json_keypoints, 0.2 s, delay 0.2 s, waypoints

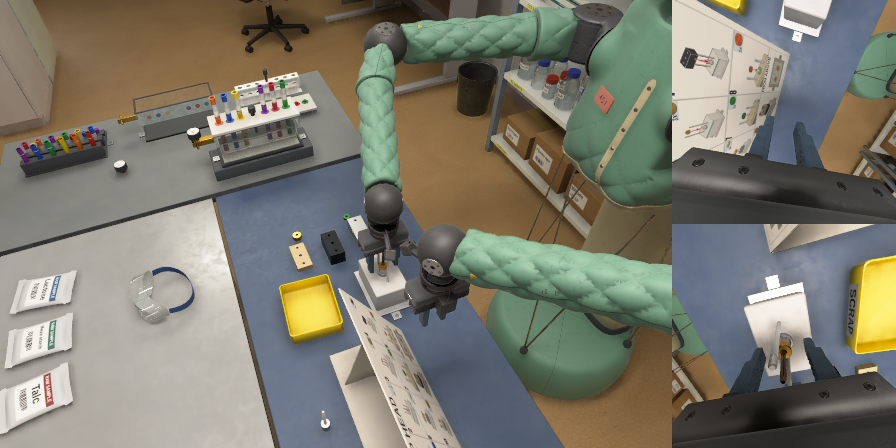R 768 85 909, 0 0 -100, 100 8 0, 54. L 748 327 1024, 0 -2 -100, -99 -10 0, 28. Camera 1017 800 1863, -13 -67 -73, -96 26 -6
{"right": {"points": [768.3, 84.7, 1028.9, 731.7, 82.4, 908.8, 805.2, 88.0, 908.9]}, "left": {"points": [748.2, 329.2, 1143.7, 724.1, 324.1, 1023.8, 772.0, 328.9, 1023.7]}}

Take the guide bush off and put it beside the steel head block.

{"right": {"points": [768.2, 85.4, 1028.8, 750.2, 84.3, 908.8, 786.8, 87.1, 908.9]}, "left": {"points": [750.0, 331.4, 1145.4, 726.4, 328.1, 1025.4, 773.7, 332.4, 1025.4]}}
